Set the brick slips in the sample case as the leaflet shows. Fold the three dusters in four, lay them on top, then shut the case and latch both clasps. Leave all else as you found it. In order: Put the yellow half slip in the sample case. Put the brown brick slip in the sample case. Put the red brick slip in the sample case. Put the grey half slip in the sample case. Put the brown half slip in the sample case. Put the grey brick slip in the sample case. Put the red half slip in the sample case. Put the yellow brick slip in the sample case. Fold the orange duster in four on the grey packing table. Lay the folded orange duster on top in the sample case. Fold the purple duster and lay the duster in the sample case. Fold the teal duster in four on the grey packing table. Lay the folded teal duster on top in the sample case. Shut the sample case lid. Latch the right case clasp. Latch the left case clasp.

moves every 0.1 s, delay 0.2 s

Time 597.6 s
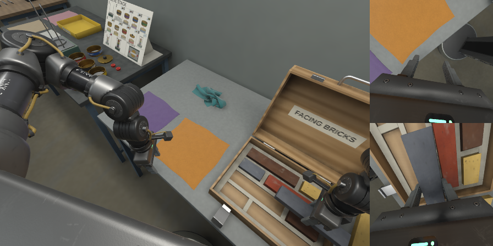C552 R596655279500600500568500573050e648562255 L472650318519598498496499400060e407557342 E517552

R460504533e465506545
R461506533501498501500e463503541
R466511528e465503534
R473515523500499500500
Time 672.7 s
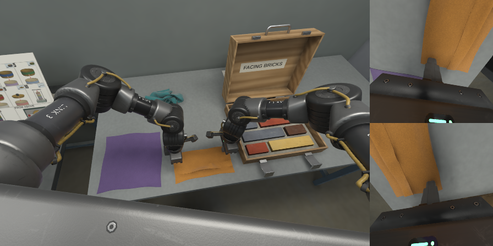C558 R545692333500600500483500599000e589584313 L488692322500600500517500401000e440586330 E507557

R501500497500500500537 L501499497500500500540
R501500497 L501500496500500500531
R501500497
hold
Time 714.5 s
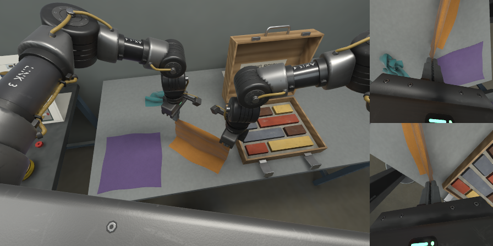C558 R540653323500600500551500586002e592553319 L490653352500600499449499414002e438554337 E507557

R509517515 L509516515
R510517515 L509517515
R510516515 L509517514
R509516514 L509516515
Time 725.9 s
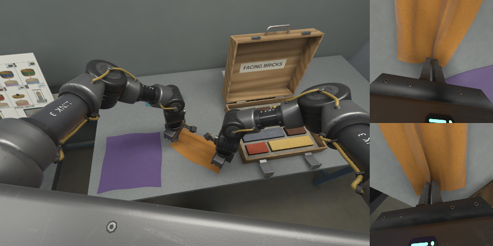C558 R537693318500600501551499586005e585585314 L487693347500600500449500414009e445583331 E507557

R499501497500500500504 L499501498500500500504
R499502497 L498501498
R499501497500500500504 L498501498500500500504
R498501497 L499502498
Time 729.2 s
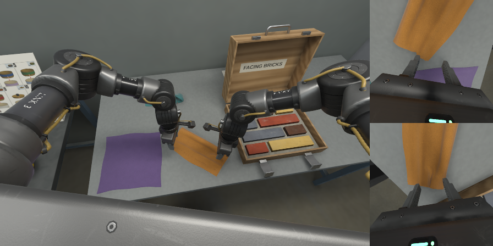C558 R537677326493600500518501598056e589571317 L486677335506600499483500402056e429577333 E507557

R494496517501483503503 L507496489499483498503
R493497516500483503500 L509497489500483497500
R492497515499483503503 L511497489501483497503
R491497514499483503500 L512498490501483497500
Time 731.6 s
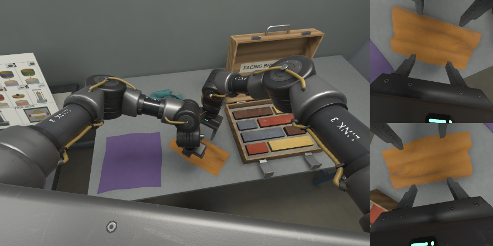C558 R520678346489597481414500551076e559572320 L508678325510598518586500450076e445591327 E507557

R501503499501501500500 L501503500500501500500
R501507497 L502507500
R502513494501502500500 L503513500499502500500
R502516494501503499500 L504516501499503500500
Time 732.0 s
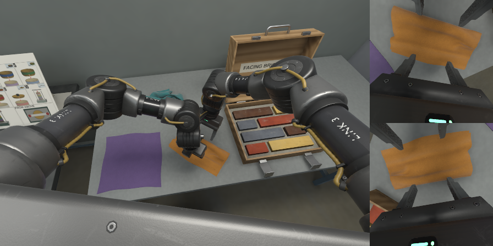C558 R520678346489598481414500551076e560572320 L508678325510598518586500449076e445591327 E507557

R502519495 L504519501
R501520497501501500500e499520494 L503520500500502500500
R500518498501501500500e498520493 L501518499
R500516499 L500515499
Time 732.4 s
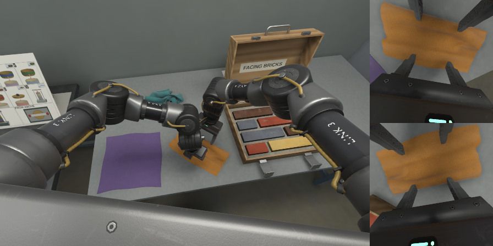C558 R521685344489598483416500554076e560576319 L509686325511598517584500446076e445594325 E507557

R500511500 L500511500
R500508500500500500497 L500508500
R500504501 L500504500
hold
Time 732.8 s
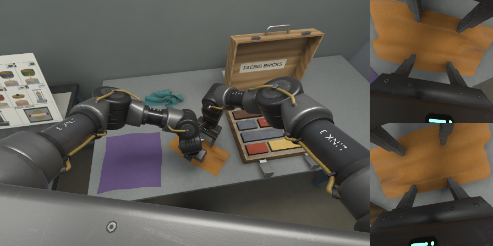C558 R521691343489598483416500555076e558583316 L510692325511598517584500446076e446598323 E507557

hold
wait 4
R500502499500500500503 L500501500
R500502499500500500503 L500502500
R500502499500500500503 L500503500
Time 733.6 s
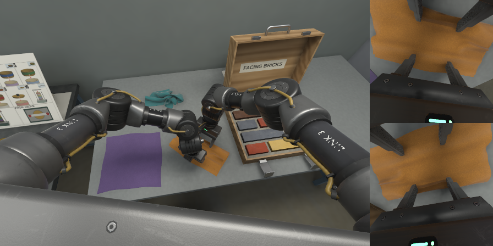C558 R521692343489598483416500555073e558584316 L510692325511598517584500446076e446599323 E507557

R500501500500500500497 L500503500
R500502500 L500503500
R500502500500500500496 L500502501500500500493
R500503499 L500502501
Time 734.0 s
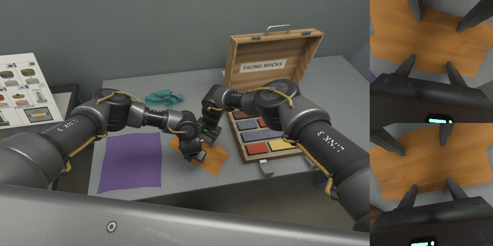C558 R521693343489598483416500555073e557584316 L510693325511598517584500446076e446599322 E507557

hold
hold
L500503500
R499503500
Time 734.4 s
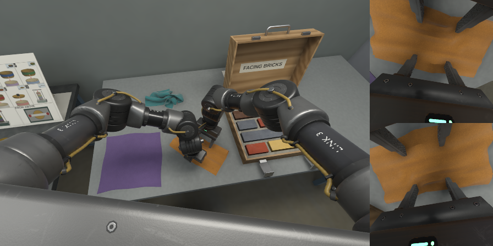C558 R521693343489598483416500555069e557585316 L510693326511598517584500446069e446599323 E507557

R499503500500500500495 L500502500500500500495
hold
hold
L500503501
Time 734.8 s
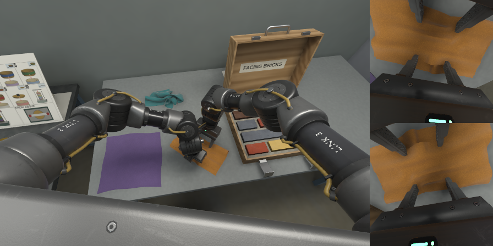C558 R521693344489598484416500555069e557585316 L510693326511598517584500446065e446599323 E507557

hold
hold
R500503500500500501495 L500502500500500500495
hold
hold
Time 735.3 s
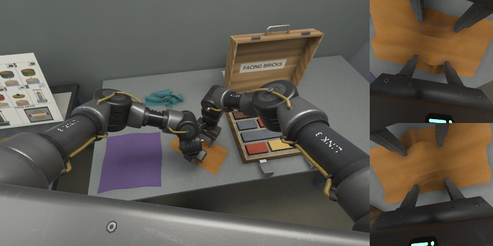C558 R521693344489598484416500555060e557585316 L510693326511598517584500446064e446599323 E507557

L499503501
R500503500500500500495 L499503501500500500495
hold
hold
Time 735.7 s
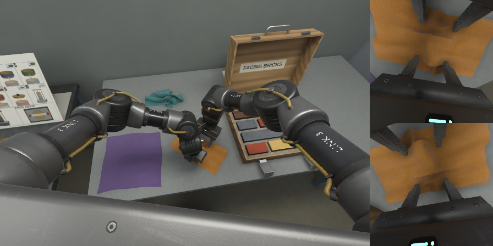C558 R521693344489598484416500555055e557585316 L510693326511598517584500446055e446599323 E507557

hold
R500503500500500501494 L500502501499500500494
hold
hold
L500503501
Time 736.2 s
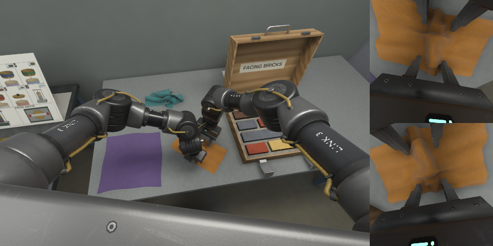C558 R521693344489598484416500555049e557585316 L510693326511598517584500446049e446599323 E507557

R500503500500500500495 L500503501500500500495
hold
L499502500
hold
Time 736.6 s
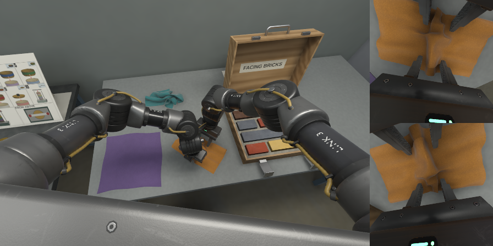C558 R521693344489598484416500555044e557585316 L510693326511598517584500446044e446599323 E507557

R499503500500500500495 L500503500500500500495
hold
hold
hold
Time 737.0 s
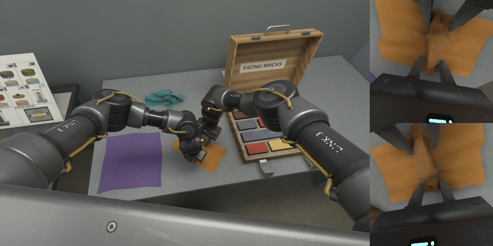C558 R521693344489598484416500555039e557585316 L510693326511598517584500446039e446599323 E507557

R500503500500499501495 L500503500500500500495
hold
hold
hold
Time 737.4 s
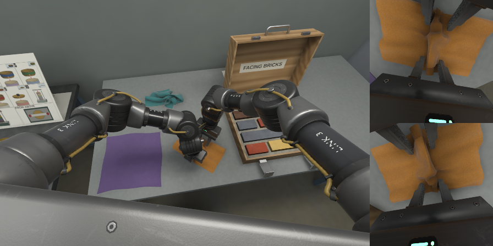C558 R521693344489598484416500554035e557585316 L510693326511598517584500446034e446599323 E507557

R500503500500500500494 L499502501499500500495
hold
L499503501
hold
R500503500500500500495 L499503500500500500495
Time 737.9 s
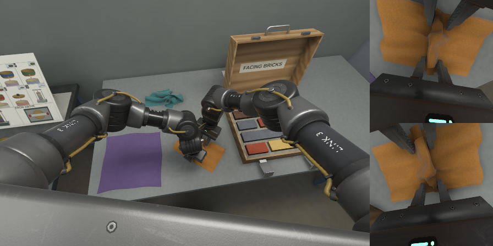C558 R521693344489598484416500554029e557585316 L510693326511598517584500446029e446599323 E507557

hold
hold
hold
R499503500500500501494 L500503500500500500495
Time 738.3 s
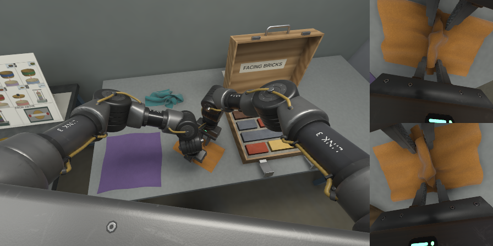C558 R521693343490598484416500554025e557585316 L510693326511598517584500446025e446599322 E507557

hold
hold
R500503500
R500502500500500500494 L499503500499500500494
hold
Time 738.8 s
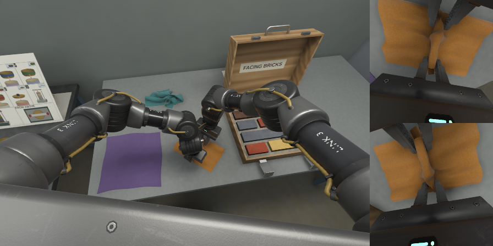C558 R521693344489598484416500554020e557585316 L510693326511598517584500446020e446599323 E507557

R500503500
hold
R500503499500500500494 L499502501500500500496
L499503501
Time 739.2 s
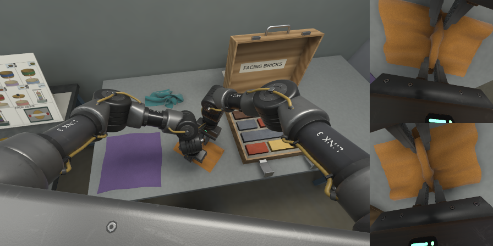C558 R521693344489598484416500554015e557585316 L510693326511598517584499446014e446599322 E507557

hold
hold
R500503500499500501496 L500503500500500500495
hold
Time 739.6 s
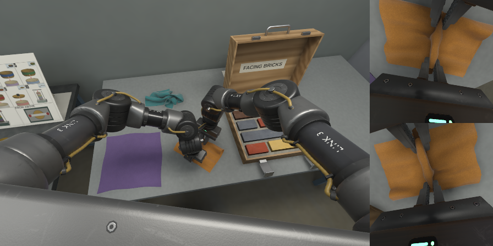C558 R521693344489598484416500554011e557585316 L510693326511598517584499446012e446600322 E507557

hold
hold
L500502500500500500495
hold
L499503501
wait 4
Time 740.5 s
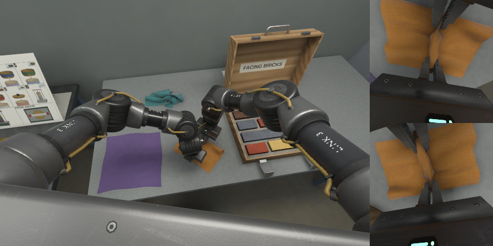C558 R521693344489598483416499554007e557585316 L510693326512598517584499446010e446600322 E507557

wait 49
R501499500 L499498500
R501493500500500499500 L499493500500501501500
R501485500 L499485501
R501479500 L500478500499500501500
R501472500500501500495 L499471499
R501467500 L500467500500501501500
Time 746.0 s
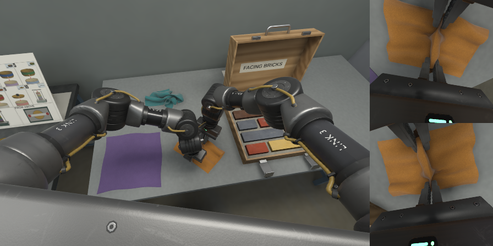C558 R521690343489598483416500554005e559582316 L510690325511598517584500445010e445598323 E507557

R503465501500502500500 L500466502500503500500e500479511
R503466501500504500500 L500466504500505500500e500474513
R504466502500507500500 L500466505499507500500e502466515
R505466503499509500500 L500467506499508501500e501465514
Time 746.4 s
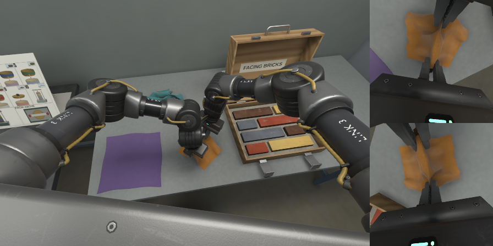C558 R522678343489598484417500556003e566573320 L510678326511598517583500444010e445591327 E507557

R505466503499511500500 L500467509500510501500e498464513
R506468503500512500500 L500468511500512500500e497461512
R506472505500512500500 L499472512500513500500e496464510
R505475506500513500500 L499474513499513500500e494472507
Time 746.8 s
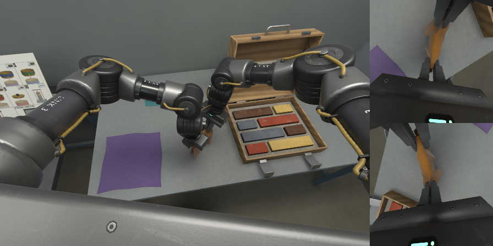C558 R524664344487598485424500565003e574564321 L509664328512598515576500435010e445577332 E507557

R504479506499513500500 L499479513499513500500
R505482506500513500500 L499482515500513500500
R504486506500512500500 L499486514500512500500
R504490505500510500500 L500489512500510500500
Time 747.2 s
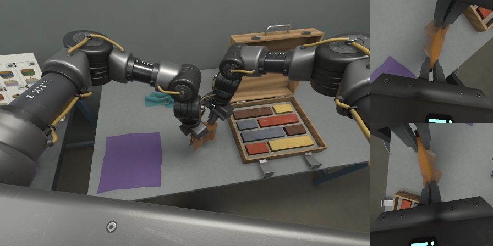C558 R526653347485598488437500578003e580558321 L509653333515598512563500422010e442565336 E507557

R503492504500509500500 L500492509500508500500
R502494504500507500500 L499495508500507500500
R502496503500505500500 L499497506500505500500
R501498502500504500500 L499497505500504500500
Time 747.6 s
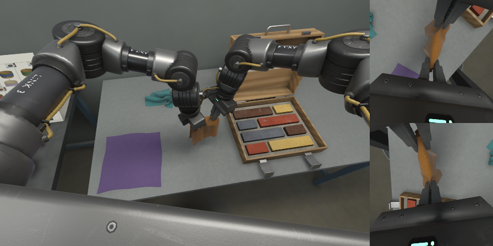C558 R527648349483598490449500586003e584556321 L509648338517598510551500414010e440561336 E507557

R500499501
hold
hold
hold
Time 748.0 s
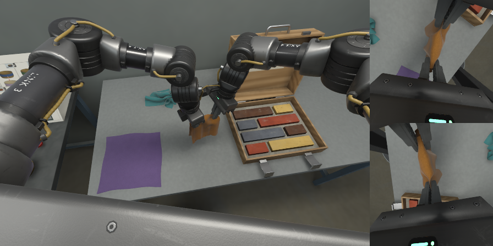C558 R528647350483598491455500589003e584556320 L509647340517598508545500411010e439560337 E507557

hold
hold
hold
hold
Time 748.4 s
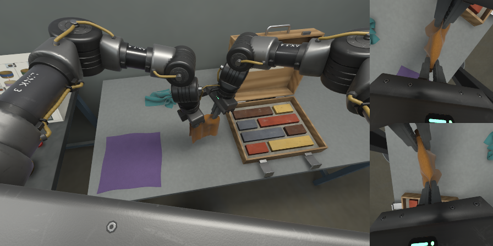C558 R528647350483598491455500589003e584556321 L509647340517598508545500411010e439560337 E507557

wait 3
B503500496
B512500485
B526499470
R503502503 L503502503 B539498455
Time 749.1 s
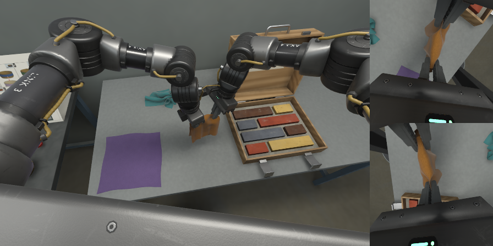C558 R528647350483598491455500589003e584556321 L509647341517598508545500411010e440560337 E507557

R505504505499501501500 B549498446
R505503505 B553497442
L502501502 B552497441
B547498446
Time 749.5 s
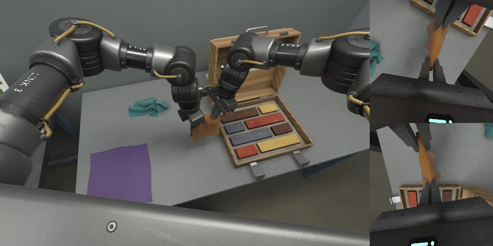C558 R528647350483598492455500589003e585556321 L509647341517598509545500411010e440560337 E507557

B536499460
B524499472
L497498497 B509500488
R496498497 L496498497
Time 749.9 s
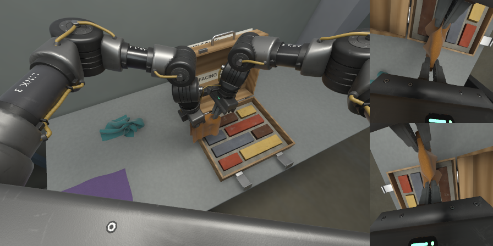C558 R528647349482598491456500590003e584556319 L509647340517598508545499411010e439560335 E507557

L496498496501500499500
hold
hold
hold
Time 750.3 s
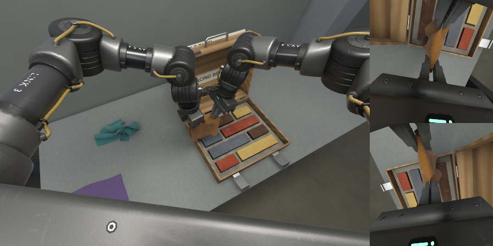C558 R528647350482598491456500590003e585556321 L509647341517598509545500411010e439560337 E507557

hold
hold
R499499498
hold
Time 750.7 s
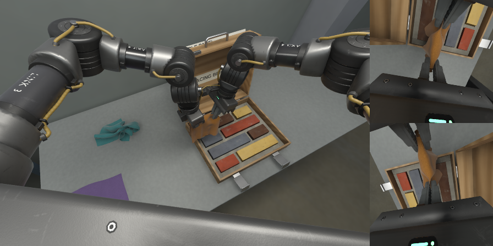C558 R528647350482598491456500590003e584556320 L508647340517598509545500411010e438560336 E507557

R500500500
hold
hold
hold
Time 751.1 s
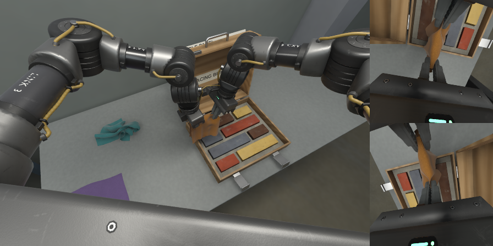C558 R528647350483598491456500590003e585556321 L509647341518598509545500411010e439560337 E507557

hold
E497500
E482500
E461500
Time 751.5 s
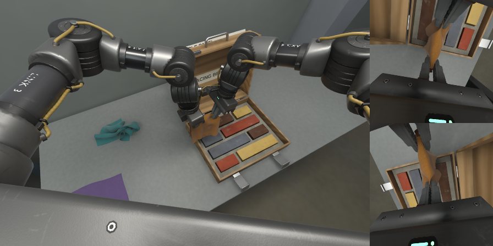C558 R528647350482598491456500590003e585556320 L509647340518598509545500411010e439560337 E507557

E448500
E455500
hold
hold
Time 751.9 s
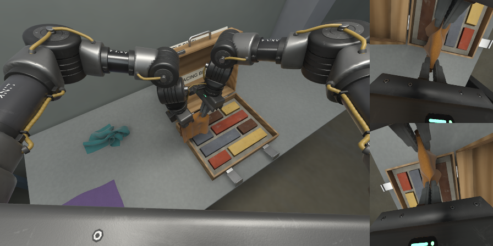C558 R513647352484598489445500583003e573556330 L495647341516598511556500417010e426560328 E500557

hold
hold
hold
hold
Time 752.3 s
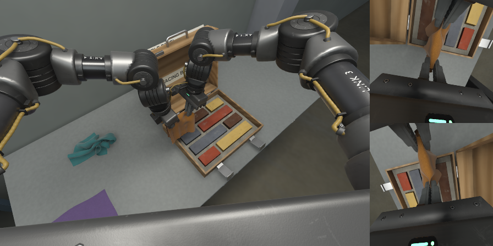C558 R501647353485598488437500578003e563556337 L485647340515598512563500422010e417560321 E494557

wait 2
R503500499 L503500499
R507500498 L507500498
R511500497 L511500497500500501500
R515500496501500499500 L514500496
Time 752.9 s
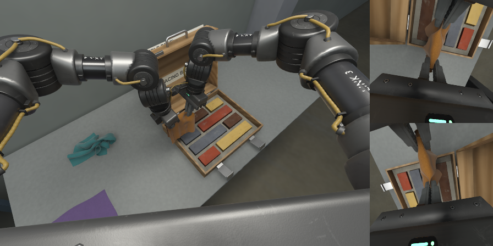C558 R502647353485598488437500578003e564556337 L485647340515598512563500422010e418560321 E494557

R519500495 L519500494499500501500
R521500494501499499500 L522500493499499501500
R523500494 L523500492
R523500493500500499500 L523500492500500501500
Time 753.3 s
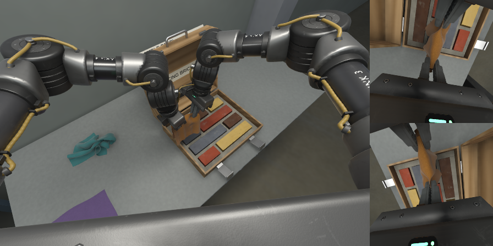C558 R508647351486598489437500578003e569556337 L492647338514598511563500423010e424561322 E494557

R523501492500500499500 L523501492
R522502491 L523502491
R522504491 L521504491
R521506491 L521506490
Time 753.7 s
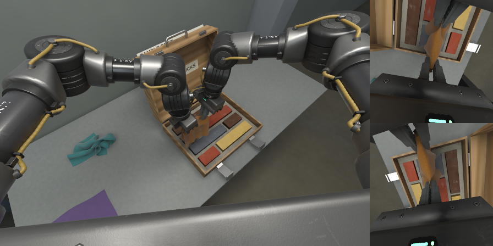C558 R518647349487599489436500577003e578556336 L501647335513599511564501423010e434561322 E494557

R520510491 L520509491
R517513493 L517512494
R510517500 L509517500e511509497
R501519507 L501520506e504509498
